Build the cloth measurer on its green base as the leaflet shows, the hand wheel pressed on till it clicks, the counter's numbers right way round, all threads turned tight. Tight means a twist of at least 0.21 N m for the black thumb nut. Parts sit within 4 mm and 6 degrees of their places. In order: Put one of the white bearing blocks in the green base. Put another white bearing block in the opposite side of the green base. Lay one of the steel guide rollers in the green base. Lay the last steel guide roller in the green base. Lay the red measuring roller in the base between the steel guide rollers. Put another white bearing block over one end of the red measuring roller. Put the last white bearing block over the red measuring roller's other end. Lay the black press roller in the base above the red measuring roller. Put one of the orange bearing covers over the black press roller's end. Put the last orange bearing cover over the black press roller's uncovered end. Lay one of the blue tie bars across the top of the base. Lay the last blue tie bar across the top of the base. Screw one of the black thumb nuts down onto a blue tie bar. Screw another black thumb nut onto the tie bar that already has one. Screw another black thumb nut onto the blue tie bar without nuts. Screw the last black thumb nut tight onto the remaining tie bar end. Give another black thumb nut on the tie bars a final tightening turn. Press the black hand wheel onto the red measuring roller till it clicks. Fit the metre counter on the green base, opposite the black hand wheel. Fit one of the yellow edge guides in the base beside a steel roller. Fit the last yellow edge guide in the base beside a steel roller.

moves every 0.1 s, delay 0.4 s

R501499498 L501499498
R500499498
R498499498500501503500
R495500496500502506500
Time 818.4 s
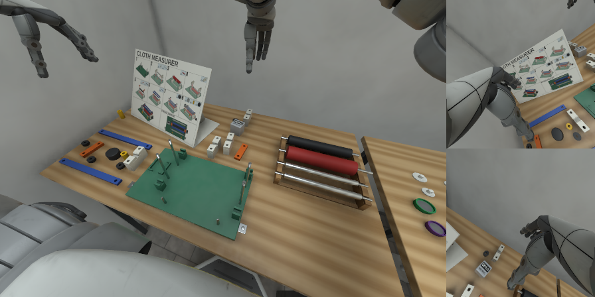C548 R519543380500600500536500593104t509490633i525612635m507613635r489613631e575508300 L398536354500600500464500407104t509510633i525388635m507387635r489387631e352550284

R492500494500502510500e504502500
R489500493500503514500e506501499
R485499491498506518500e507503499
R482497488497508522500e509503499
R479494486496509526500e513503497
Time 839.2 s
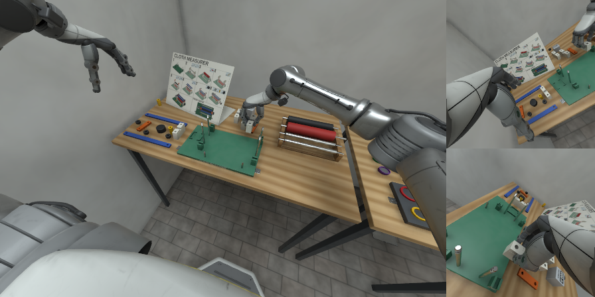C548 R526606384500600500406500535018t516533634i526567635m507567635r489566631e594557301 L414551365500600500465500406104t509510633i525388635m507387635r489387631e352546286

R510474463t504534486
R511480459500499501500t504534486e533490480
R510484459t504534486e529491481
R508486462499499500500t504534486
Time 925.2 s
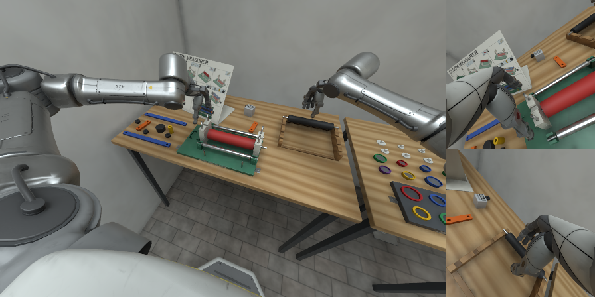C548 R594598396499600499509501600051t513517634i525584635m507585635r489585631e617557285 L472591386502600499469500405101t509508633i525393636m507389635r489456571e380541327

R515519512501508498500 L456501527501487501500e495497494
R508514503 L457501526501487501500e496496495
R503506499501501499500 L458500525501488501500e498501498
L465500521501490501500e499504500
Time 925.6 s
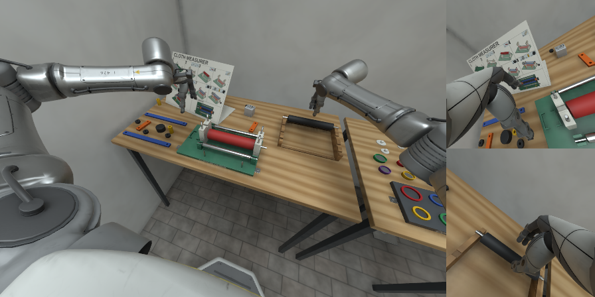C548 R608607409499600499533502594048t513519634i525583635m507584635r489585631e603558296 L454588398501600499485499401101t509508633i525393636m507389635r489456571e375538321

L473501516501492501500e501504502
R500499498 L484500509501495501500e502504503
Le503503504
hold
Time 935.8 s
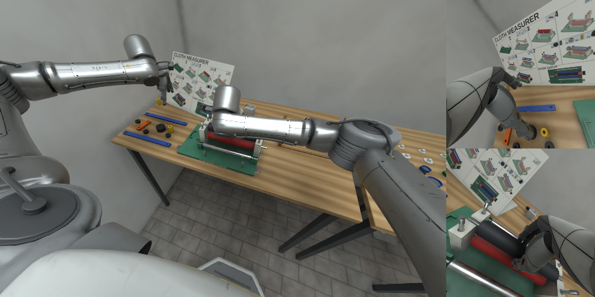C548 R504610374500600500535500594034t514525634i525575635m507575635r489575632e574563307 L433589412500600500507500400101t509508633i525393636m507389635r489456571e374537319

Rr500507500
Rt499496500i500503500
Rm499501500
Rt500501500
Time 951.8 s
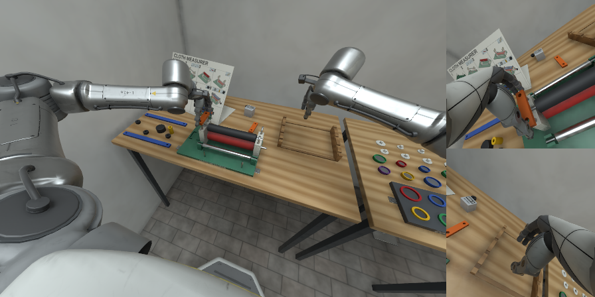C548 R581590382500600500536500593050t513518634i525584635m506584635r489584631e620553283 L475598385502600501469501405079t509507634i526412635m506412635r489453560e382547329

L500498499t500469503
L499498500t500469503
L499500499t500469503
L500501498t500469503
L501501498t499469503
L501502498t499469503
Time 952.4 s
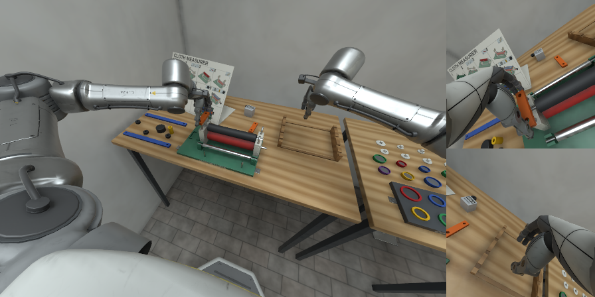C548 R581590382500600500536500593050t513518634i525584635m506584635r489584631e620553283 L475598385502600500469501405079t509507634i525412635m506412635r489453560e381547328

L502502498t499469503
L502501499t499469503
L502500500t499469503
L502500499t499469503i500514499m500514497
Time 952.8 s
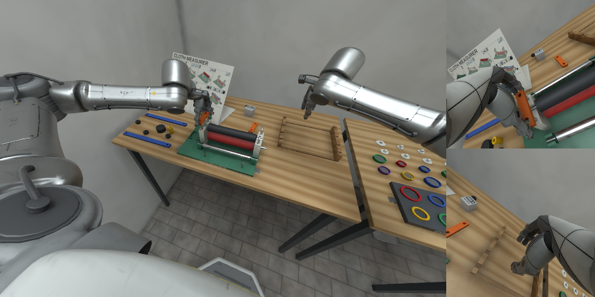C548 R581590382500600500536500593050t513518634i525584635m506584635r489584631e620553283 L475598385502600501469501405079t509507634i525412635m506412635r489453560e381547328

L502499499t499468503
L502498499t499469503
L502499498t499469502
L501498497t499469503
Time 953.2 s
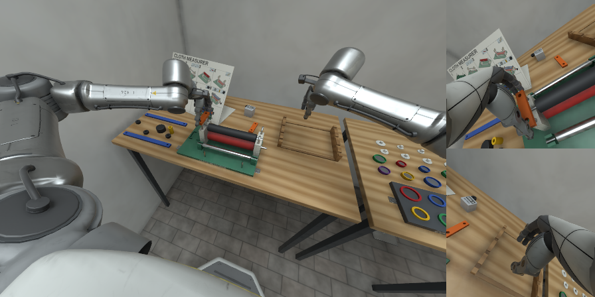C548 R581590382500600500536500593050t513518634i525584635m506584635r489584631e620553283 L475598385502600500469501405079t509507634i526412635m506412635r489453560e382547329

Lt499469503
L500499498t499469503i498515498
L500501498t499469503
L500502498t499469503
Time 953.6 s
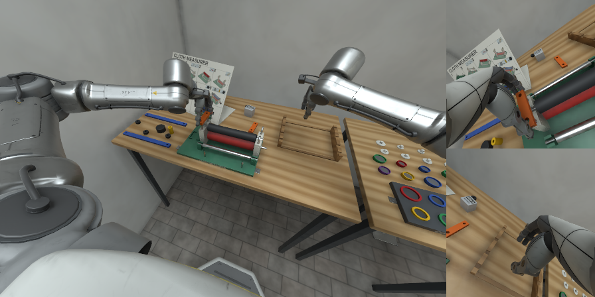C548 R581590382500600500536500593050t513518634i525584635m506584635r489584631e620553283 L476598385502600500469501405079t509507634i527412636m507411635r489453560e382547329

L500502499t499469503
Lt499469503
L500501498t499469503i499514498
L499500497t499469503
L498500498t499469502
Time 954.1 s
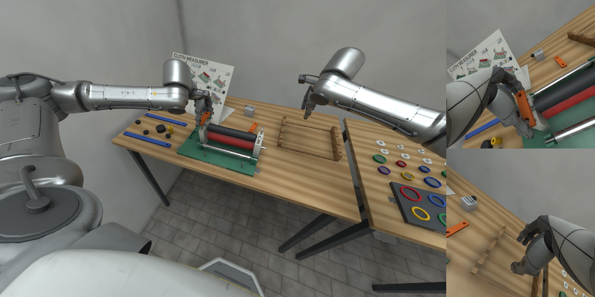C548 R581590382500600500536500593050t513518634i525584635m506584635r489584631e620553283 L476598385502600501469501405079t509507634i526412636m507411635r489453560e382548329

Lt499469502
L498499499t499469503
L499499498t499470503
L501501498t499470503
Lt499469503
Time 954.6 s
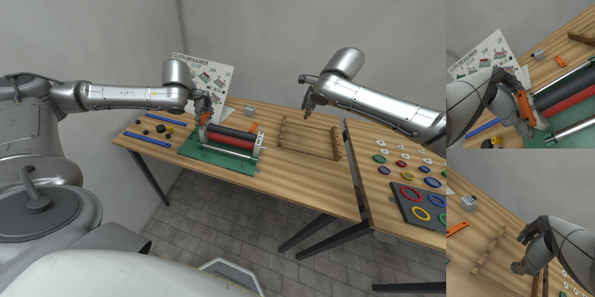C548 R581590382500600500536500593050t513518634i525584635m506584635r489584631e620553283 L475598385502600500469501405079t509507634i526412635m507411635r489453560e381547328

L501502499t499469503
Lt499469503
L501500499t499469503
L500499500t499469503
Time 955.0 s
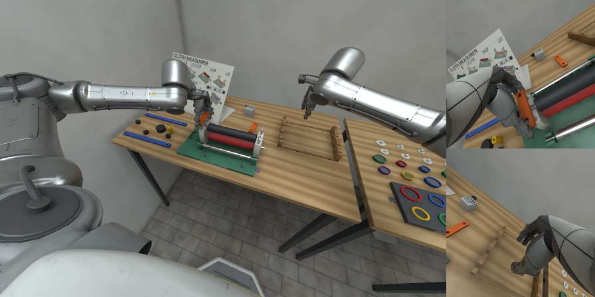C548 R581590382500600500536500593050t513518634i525584635m506584635r489584631e620553283 L475598385502600501469501405079t509507634i526413635m507412635r489453560e381547328

L500500500t499469503
L500501499t499469503
Lt499469503
L500502499t499469503
Lt499469503
L501501499t499469503
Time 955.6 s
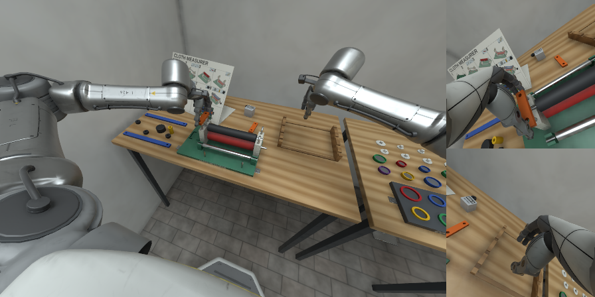C548 R581590382500600500536500593050t513518634i525584635m506584635r489584631e620553283 L475598385502600500469501405079t509507634i526413635m507412635r489453560e381547328

L500500500t499469503
L500501500t499469503
Lt499469503
L500502499t499469503
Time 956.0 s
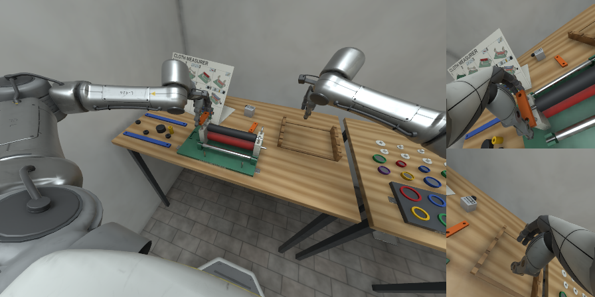C548 R581590382500600500536500593050t513518634i525584635m506584635r489584631e620553283 L475598385502600500469501405079t509507634i526413635m507412635r489453560e381548328

Lt499469503
L500501499t499469503
L501500500t499469503
L502500501t500469503
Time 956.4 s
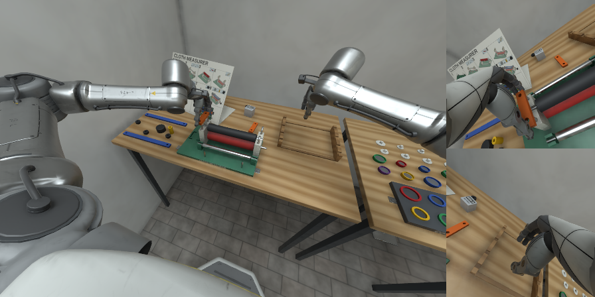C548 R581590382500600500536500593050t513518634i525584635m506584635r489584631e620553283 L475598385502600500469501405079t509507634i526413635m507412635r489453560e381548328

L501499500t500469503
L502498499t500469503
L502499499t500469503
L501498499t500469503
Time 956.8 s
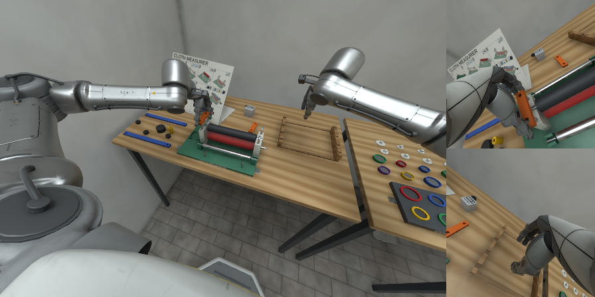C548 R581590382500600500536500593050t513518634i525584635m506584635r489584631e620553283 L475598386502600500469501405079t509507634i526413635m507412635r489453560e382548329

L501498498t500469503
L501499498t500469503
L501501498t500469503
L501502498t500469503
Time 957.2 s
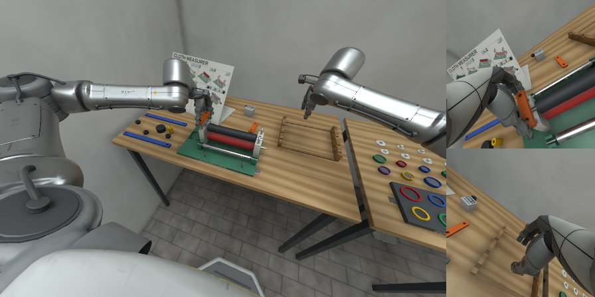C548 R581590382500600500536500593050t513518634i525584635m506584635r489584631e620553283 L475598386502600500469501405079t509507634i526413635m507412635r489453560e382548329

Lt500469503
L500502499t500469503
Lt500469503
L502500497t500469503
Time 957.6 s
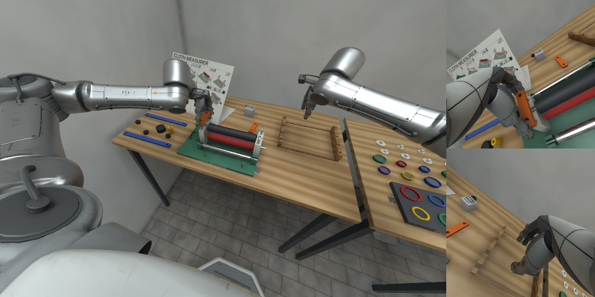C548 R581590382500600500536500593050t513518634i525584635m506584635r489584631e620553283 L476598386502600501469501405079t509507634i526413635m507412635r489453560e382548329

Lt500469503
L500500498t500470503
L500499497t500469503
L501499497t500470503
